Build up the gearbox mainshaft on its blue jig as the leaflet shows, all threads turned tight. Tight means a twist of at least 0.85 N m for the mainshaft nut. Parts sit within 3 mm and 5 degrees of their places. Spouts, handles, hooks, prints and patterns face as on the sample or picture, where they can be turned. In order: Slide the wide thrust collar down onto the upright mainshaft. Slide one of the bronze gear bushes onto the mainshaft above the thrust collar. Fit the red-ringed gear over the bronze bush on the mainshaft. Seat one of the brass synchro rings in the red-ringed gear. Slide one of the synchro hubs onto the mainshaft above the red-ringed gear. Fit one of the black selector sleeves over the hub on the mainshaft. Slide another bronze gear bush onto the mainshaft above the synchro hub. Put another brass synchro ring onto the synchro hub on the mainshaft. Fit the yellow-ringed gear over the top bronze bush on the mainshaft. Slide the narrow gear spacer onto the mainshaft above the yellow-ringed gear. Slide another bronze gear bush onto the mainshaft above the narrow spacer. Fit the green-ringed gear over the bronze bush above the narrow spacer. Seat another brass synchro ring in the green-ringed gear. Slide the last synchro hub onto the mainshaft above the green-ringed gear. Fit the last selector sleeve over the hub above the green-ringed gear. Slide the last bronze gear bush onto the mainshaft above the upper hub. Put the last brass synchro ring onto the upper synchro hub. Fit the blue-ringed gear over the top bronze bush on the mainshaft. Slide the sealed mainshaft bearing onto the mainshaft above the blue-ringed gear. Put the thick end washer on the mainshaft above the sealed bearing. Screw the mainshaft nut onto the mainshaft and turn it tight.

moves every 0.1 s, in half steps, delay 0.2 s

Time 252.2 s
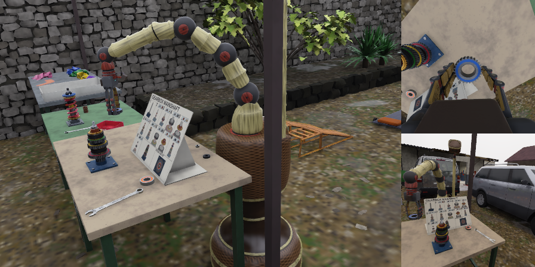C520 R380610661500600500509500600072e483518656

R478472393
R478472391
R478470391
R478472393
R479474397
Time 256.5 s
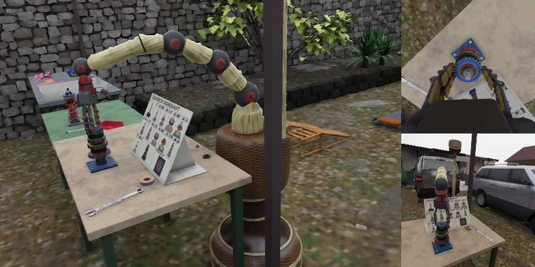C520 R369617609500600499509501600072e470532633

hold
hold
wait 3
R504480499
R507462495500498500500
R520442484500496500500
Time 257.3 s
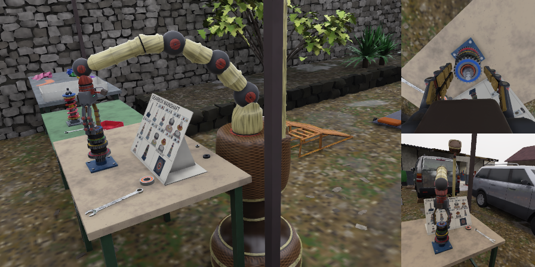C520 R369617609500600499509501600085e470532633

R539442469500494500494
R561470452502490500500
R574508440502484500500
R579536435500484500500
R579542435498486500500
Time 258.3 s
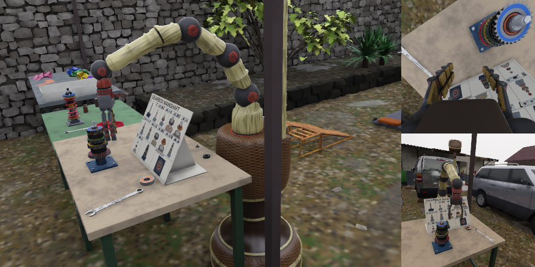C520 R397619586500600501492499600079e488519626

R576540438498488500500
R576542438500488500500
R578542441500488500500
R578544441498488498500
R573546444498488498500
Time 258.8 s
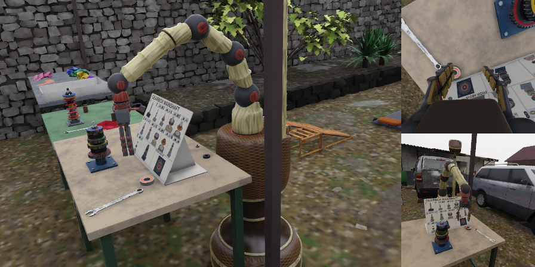C520 R417631569499600501482499598079e497516620

R559558453498488500500
R542564466498492500500
R526560485
R509542496498498500500
R502520502
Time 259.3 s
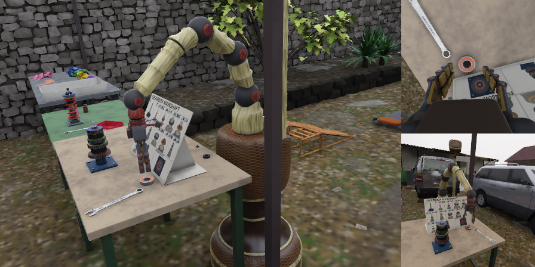C520 R432646557500600501473500596079e501519612

hold
hold
hold
hold
hold
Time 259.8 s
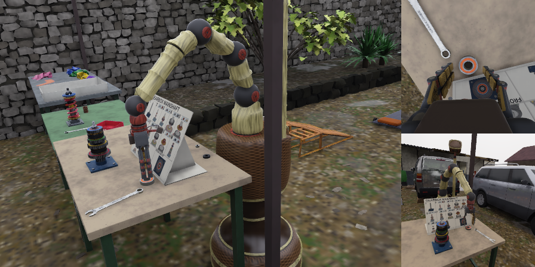C520 R432651557500600500472500596079e500521611

hold
R499496504
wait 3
R500508502
R500522502
R501532504
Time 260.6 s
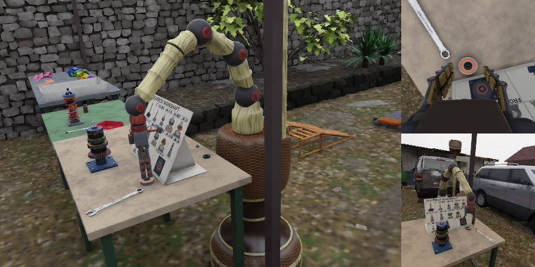C520 R432651557500600500472500596079e499521611

R502532502500500500490
R502526502
R502520502
hold
hold
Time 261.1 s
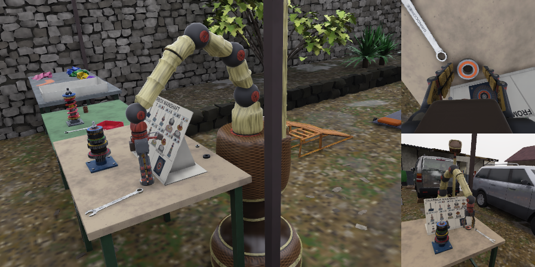C520 R432659557500600500472500596079e497524609

hold
R502498502500500500460
R500498502500500500460
R500498502500500500460
R500496502500500500460
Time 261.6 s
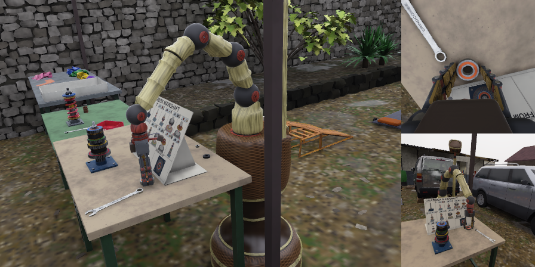C520 R432659557500600500472500596066e496525608

R502496502500500500490
R502496502500500500490
R502496502500500500490
hold
hold
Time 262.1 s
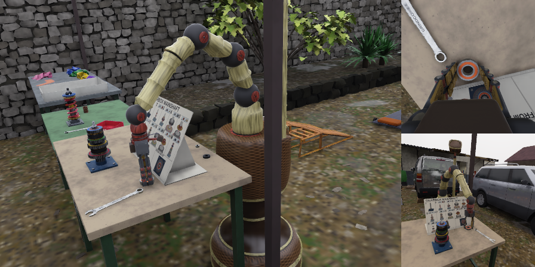C520 R432660557500600500472500596059e496525608

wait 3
R502478502
R502456502
R500424502
R500402502
R498386502
R497384505
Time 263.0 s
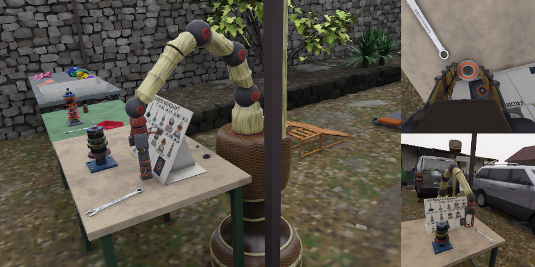C520 R432650557500600500472500596059e499522610

R485386513
R470392524
R451408541
R437426556
R425446566500500500500
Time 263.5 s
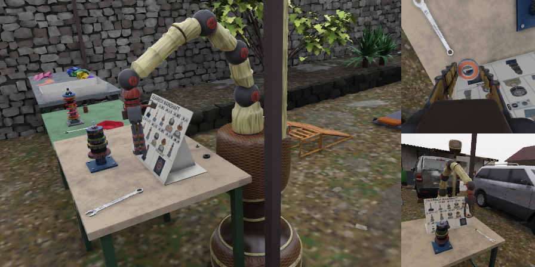C520 R428622560500600500472500596059e505513617

R418456570
R417466572
R417466572
R417466572
R417466572500500502500
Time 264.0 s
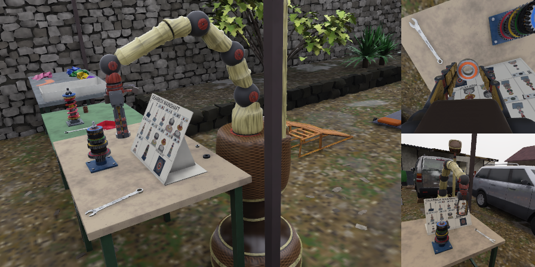C520 R408611576501600500472500596059e498513623

R417468572
R417466572
R417466572
R420466571
R422468567
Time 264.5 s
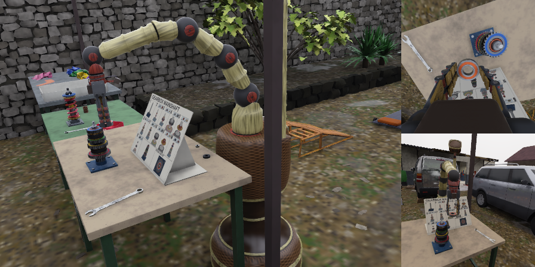C520 R386603594501600500472501596059e486519629

R429474563
R452494543
R475512523
R494512507
hold
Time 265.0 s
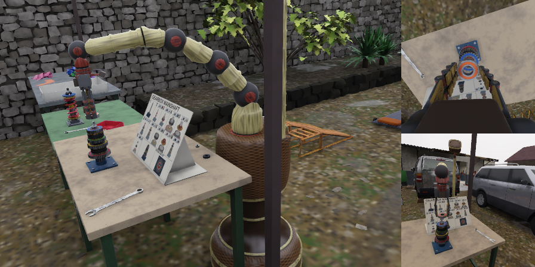C520 R369599609501600499472501596059e472529633

hold
hold
hold
hold
hold
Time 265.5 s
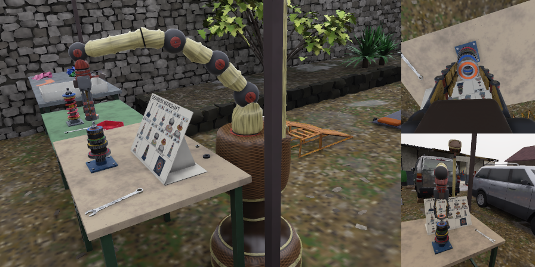C520 R368600609500600500472500596059e471530634

R507496497
hold
R505496497
hold
hold
hold
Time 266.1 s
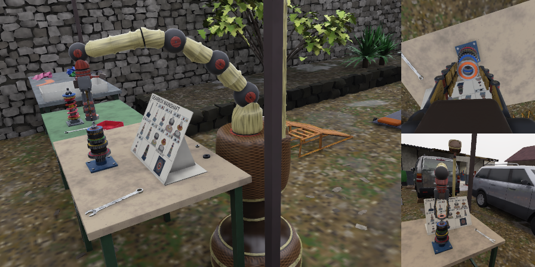C520 R368600609500600500472500596059e471529633

R504508501
R504522501
R506532501
R504528501
R504520501
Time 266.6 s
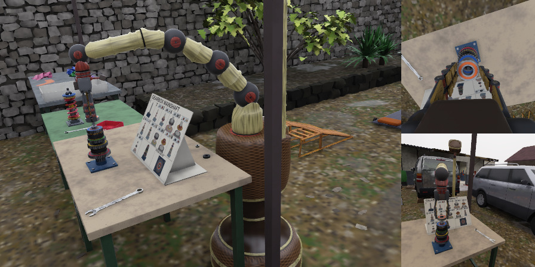C520 R368603609500600500472500596059e471530633

R504512501
R504510501
R502510500
R504512499
R504514499
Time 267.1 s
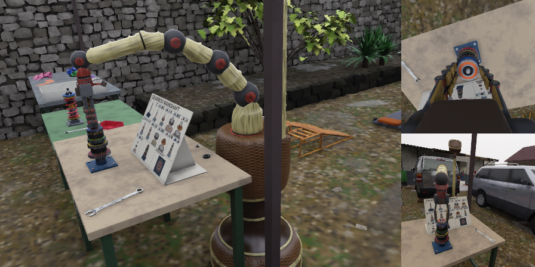C520 R368609609500600500472500596059e471530633

hold
hold
R502504500
R504498501500500498510
R504496499
